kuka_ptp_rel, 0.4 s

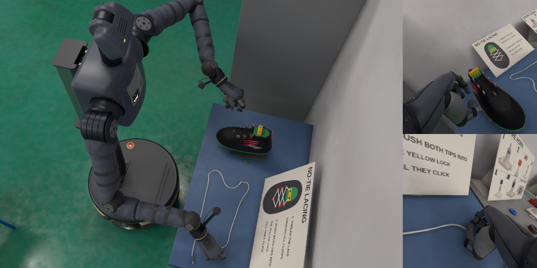R joints 7 28 -3 87 3 -56 57, 562 -430 -4, 22 9 -97, 71 -70 10, 0, tips 18 38 105, 19 52 108, 7 43 65, -9 41 58, -21 41 53. L joints 64 63 -94 124 0 -37 93, 507 142 165, 31 -34 -89, -88 25 -41, 6, tips 17 -32 107, 18 -62 107, 7 -44 74, -10 -40 66, -22 -39 59. Torso joints 758. Base. Camera 519 -817 1637, -8 48 -87, 97 23 4

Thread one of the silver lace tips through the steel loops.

R: PTP_REL {A1 -1.63, A2 2.57, A3 -0.33, A4 5.20, A5 4.29, A6 -0.11, A7 -3.55}
R: GRIP(0.1)
R: SET_thumb({thumb_x -1.1, thumb_y -3.4, thumb_z 2.2})
R: SET_index({index_x -0.5, index_y 3.3, index_z 2.0})
R: SET_middle({middle_x 0.0, middle_y 1.0, middle_z -0.9})
R: SET_ring({ring_x -0.9, ring_y 1.2, ring_z -2.1})
R: SET_little({little_x 0.0, little_y 1.0, little_z -1.0})
L: PTP_REL {A1 -0.04, A2 0.05, A3 0.01, A4 0.04, A5 -0.05, A6 0.01, A7 0.02}
L: GRIP(5.5)
